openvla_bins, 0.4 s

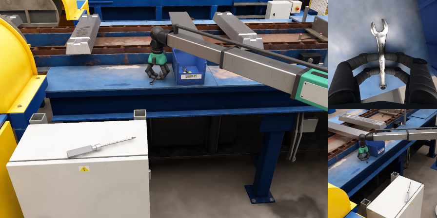R -34 -166 1617, -1 86 51, 92 20 -33, 9, tips 18 -13 129, 18 12 129, -18 11 130, -18 -13 130. Camera 1644, 0 -86 -52

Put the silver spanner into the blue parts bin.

128 106 115 128 128 128 0 128 128 128 128 128 128 128 128 128 128 128 128
